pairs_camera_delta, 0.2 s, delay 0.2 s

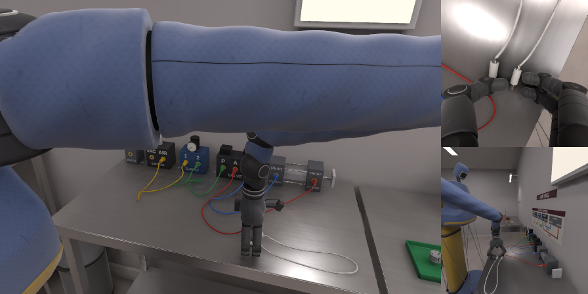R 88 288 871, 0 91 42, -9 42 -90, 23, tips 0 -23 159, 15 22 160, -15 22 160. Base. Camera 636, 1 -90 -43

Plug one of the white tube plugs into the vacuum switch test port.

position x=+17 y=+5 z=-4 rotation rx=+0.0 ry=+0.0 rz=+0.1 grip=+1 thumb thumb_x=+0 thumb_y=+0 thumb_z=+0 index index_x=+0 index_y=+1 index_z=+1 middle middle_x=+0 middle_y=+0 middle_z=+0 | base forward=+0 left=+0 turn_left=+0.0
